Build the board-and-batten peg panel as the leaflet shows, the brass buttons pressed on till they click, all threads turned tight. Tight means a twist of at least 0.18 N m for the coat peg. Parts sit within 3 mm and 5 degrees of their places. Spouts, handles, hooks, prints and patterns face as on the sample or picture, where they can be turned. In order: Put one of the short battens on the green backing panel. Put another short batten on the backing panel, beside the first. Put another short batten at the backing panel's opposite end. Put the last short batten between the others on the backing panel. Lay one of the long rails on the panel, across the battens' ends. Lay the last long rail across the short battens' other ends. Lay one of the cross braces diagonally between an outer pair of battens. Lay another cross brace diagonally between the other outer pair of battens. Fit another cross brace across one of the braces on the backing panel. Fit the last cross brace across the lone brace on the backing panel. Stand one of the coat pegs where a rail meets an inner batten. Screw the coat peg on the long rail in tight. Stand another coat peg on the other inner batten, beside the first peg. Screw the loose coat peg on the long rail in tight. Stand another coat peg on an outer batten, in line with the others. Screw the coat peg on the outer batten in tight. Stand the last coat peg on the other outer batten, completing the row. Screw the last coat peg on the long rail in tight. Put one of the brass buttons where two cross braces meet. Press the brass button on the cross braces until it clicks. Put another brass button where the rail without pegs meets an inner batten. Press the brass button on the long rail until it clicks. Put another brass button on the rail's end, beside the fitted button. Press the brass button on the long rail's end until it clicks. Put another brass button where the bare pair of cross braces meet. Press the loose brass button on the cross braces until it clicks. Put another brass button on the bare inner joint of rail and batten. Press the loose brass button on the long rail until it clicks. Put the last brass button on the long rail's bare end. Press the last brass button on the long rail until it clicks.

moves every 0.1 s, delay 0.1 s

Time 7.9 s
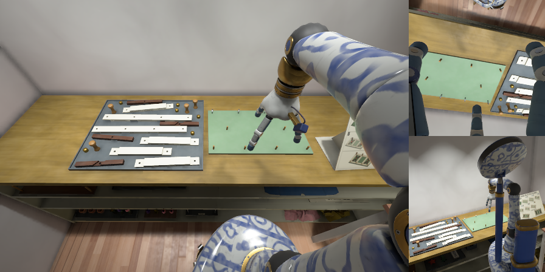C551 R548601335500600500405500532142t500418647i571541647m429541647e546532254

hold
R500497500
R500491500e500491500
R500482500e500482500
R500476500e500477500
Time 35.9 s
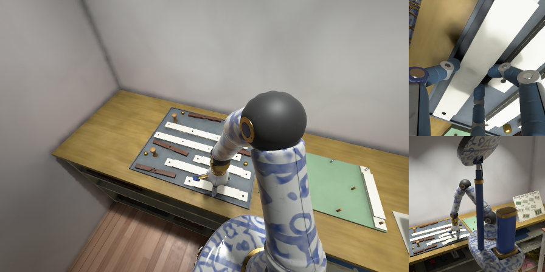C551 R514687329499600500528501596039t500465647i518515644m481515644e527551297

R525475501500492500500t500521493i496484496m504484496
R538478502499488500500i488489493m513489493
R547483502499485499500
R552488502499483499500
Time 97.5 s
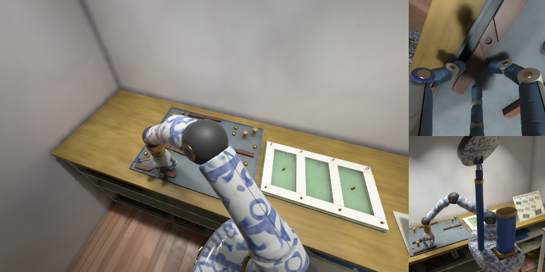C551 R453686348499600499526501597040t500472647i524514647m476514647e501574305

R500504500t500505500i493496500m508495500
R500502500t500505500i491495500m505497500
Rt500506500i496498500m505497500
Rt500502499m502498499
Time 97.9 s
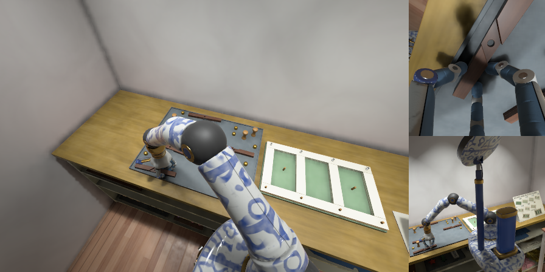C551 R453688348499600500526501597029t500476647i518511647m481512647e500575305

Rt500514493i485490491m518489490
Rt500526485i470482478m531481477
Rt500532481i466478471m534478471
Rt500533480i476479478m523479479
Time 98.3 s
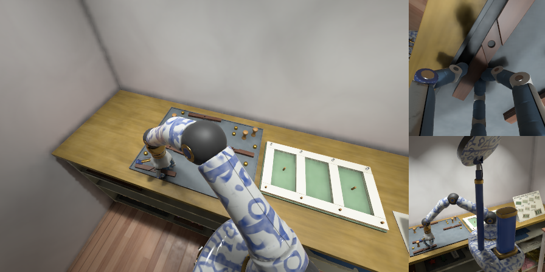C551 R453688348499600499526501597016t500478646i509510643m492510643e500575305

Rt500532481i477480478m523480478
Rm522480479
Rt500530482i478481479m521480480
Rt500530483i478481480
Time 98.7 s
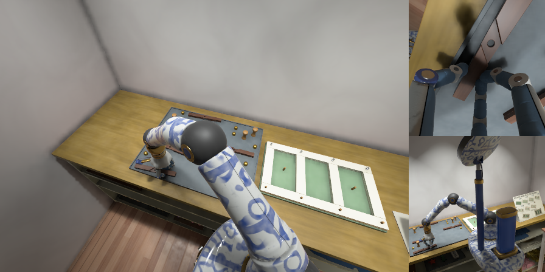C551 R453688348499600499526501597013t500478646i506510642m496510641e500575305

R500499500t500532480i476480476m523479477
R501491500t500534478i474478473m525478474
R503482500500499500500i473478473m525478473
R514477501500497500500t500534478
R528477502500495500500
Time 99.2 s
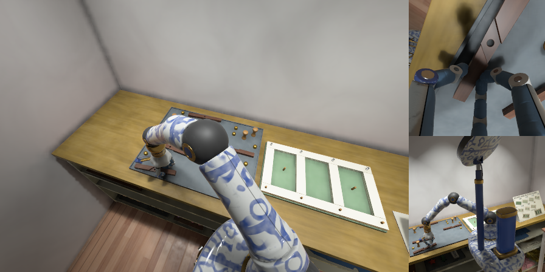C551 R453685348499600500526501597013t500479646i506510642m496510641e501573305

R541480503500492500500i473478472
R550484504499490500500
R554488505499489500500
R555491505499489500500
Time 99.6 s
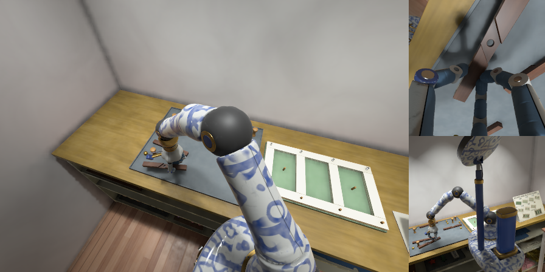C551 R469677349499600500515501599013t500479646i506510642m496510641e513563304

R555493505499489500500
R556494505500489500500
R556495505500489500500
R556496505499489500500
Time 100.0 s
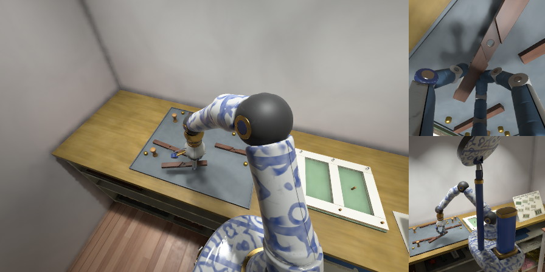C551 R492673352498600499498501600013t500479645i506510642m496510641e528556303

R556497505499489500500
R556497505499489500500
R555498504499489499500
R556499505500489499500
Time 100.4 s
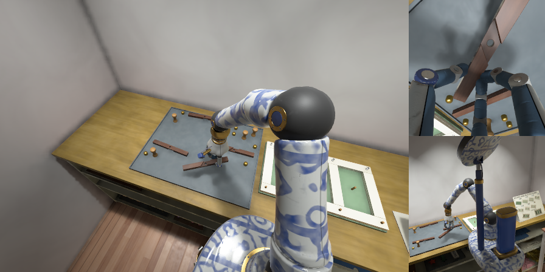C551 R513672354497600498484501599013t500479645i506510642m496510641e542552302

R556499505500489500500
R555499505499489500500
R555500505499489500500
R556500505500489500500
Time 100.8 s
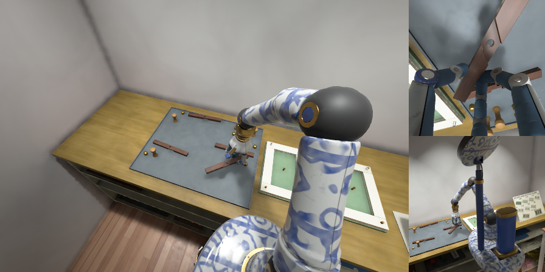C551 R540672356498600497466502594013t500479645i506510642m496510641e554552301

R556500504500489500500
R556501504499489500500
R555502505499489499500
R556502505500489499500
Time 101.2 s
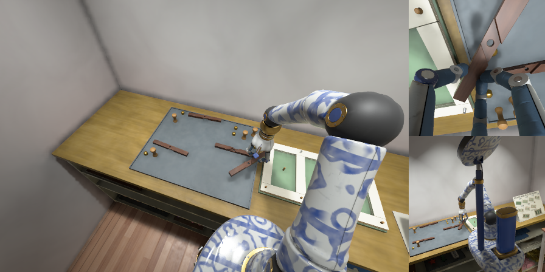C551 R563672358497600496451502587013t500479645i506510642m496510641e567554301

R555502505500489500500
R555503504500489500500
R552504504500489499500
R548505504500490499500
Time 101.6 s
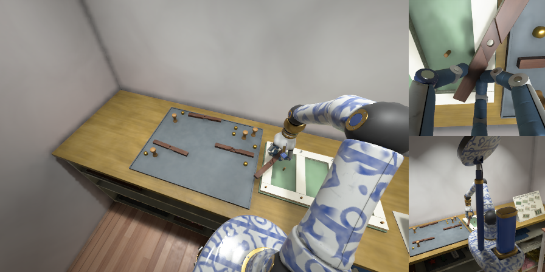C551 R587673360498600495437502578013t500479645i506510642m496510641e579560300

R536509503499493500500
R522512502499496500500
R510510501
R503506500
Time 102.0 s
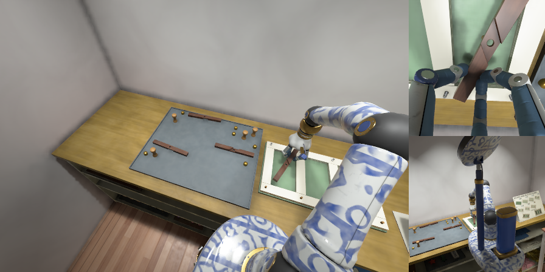C551 R603677362498600494429503570013t500479645i506510642m496510641e587567302

R500502500501500499500
hold
hold
hold
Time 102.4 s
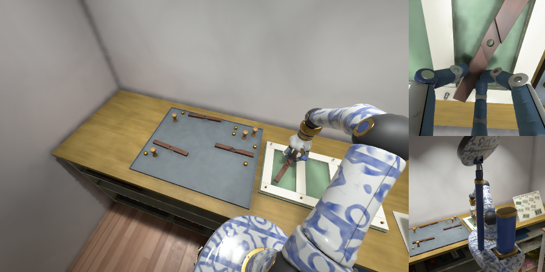C551 R604679362499600495429503570013t500479645i506510642m496510641e588567302

hold
R500502499499500501500
R500504499499500502500
R500505499499501502500
R500506499
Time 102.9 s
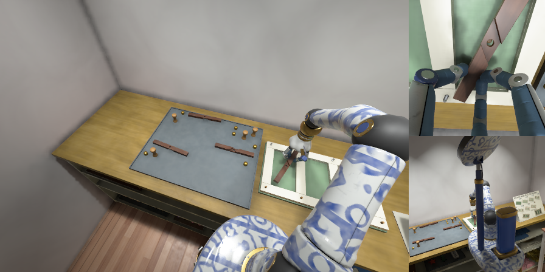C551 R604680362498600494429503570013t500479645i506510642m496510641e588568302

R500506500
R500506500
R500505500
R499505499
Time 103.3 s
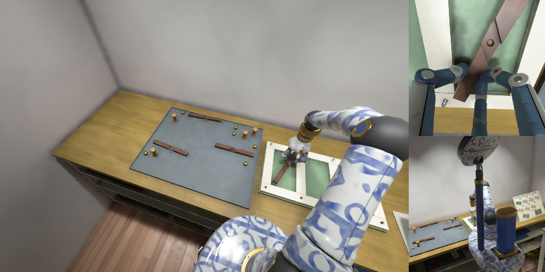C551 R604682361497600494429502571013t500479645i506510642m496510641e589570303

R500505500
R500506500
R500506500
R500506499
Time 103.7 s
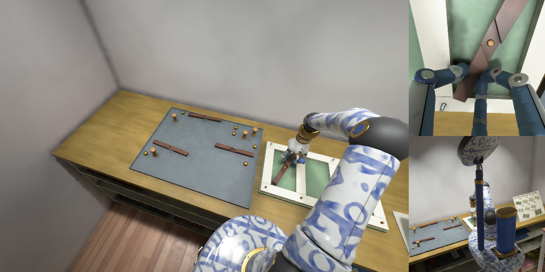C551 R604685361497600493429502571013t500479645i506510642m496510641e589571304

R500505500
R500505500e505504500
R500505500e505504500
R500505499e502503501
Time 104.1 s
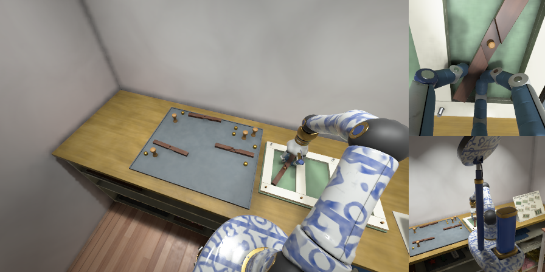C551 R604687361497600494429502571013t500479645i506510642m496510641e590573304

hold
R500499500
hold
R500500500
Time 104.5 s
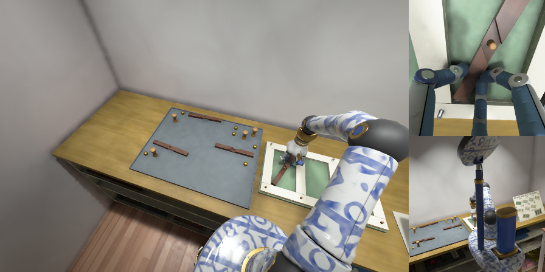C551 R604688361497600494429502571013t500479645i506510642m496511641e591574305

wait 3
Rt500532480i473480474m525479474
Rt500517492i486488490m513488490
R499499500t500499500i499500500m501500500
Ri501500500m499500500
R500499500t500499500i501501500m499501500
